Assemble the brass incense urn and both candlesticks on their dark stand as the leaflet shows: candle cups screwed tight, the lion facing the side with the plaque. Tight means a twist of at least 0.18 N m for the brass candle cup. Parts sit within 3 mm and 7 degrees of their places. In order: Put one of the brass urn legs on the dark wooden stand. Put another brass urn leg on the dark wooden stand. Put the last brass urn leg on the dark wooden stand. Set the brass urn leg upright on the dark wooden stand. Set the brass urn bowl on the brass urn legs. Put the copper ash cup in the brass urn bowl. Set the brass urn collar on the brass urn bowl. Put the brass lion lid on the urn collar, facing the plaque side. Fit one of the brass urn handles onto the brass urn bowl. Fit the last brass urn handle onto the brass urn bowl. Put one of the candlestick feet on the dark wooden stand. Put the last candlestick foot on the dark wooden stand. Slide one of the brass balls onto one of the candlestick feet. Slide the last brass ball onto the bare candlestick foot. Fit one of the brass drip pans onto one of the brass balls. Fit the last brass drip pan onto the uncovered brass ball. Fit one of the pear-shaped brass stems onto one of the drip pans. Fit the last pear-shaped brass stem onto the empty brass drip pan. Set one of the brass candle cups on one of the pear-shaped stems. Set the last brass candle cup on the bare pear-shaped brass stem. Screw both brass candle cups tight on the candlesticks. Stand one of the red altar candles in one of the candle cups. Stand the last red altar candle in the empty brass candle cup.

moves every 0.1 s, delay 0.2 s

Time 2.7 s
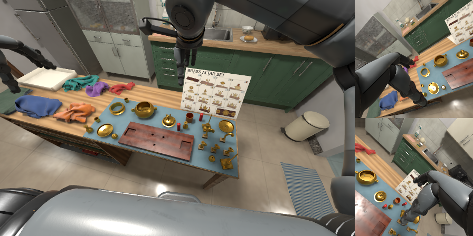C553 R504557345500600500511500599096t517487622i529606624m506607625r482607621e587524297 L393551328500600499488499401096t517513622i529394623m506393625r482393621e373563242

R500481500e500480500 L500480500e500480499
R500480499e500479500 L500480499e500480500
R500481500e500480500 L500482499e500482499
R500485500e501483500 L501486500e501484498
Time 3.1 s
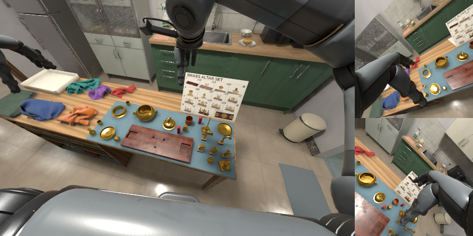C553 R504557345500600500511500599096t517487622i529606624m506607625r482607621e587524297 L393551328500600499488499401096t517513622i529394623m506393625r482393621e373563242

R500490500e501488501 L501490500e501488498
Re501494500 L500495500
hold
hold
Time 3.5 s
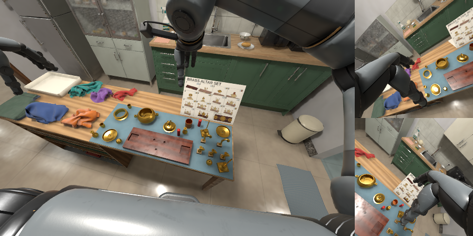C553 R504559345500600501511499599096t517487622i529606623m506607625r482607621e587526297 L394554328500600499488499401096t517513622i529394623m506393625r482393621e374566241

R500498500
hold
hold
hold
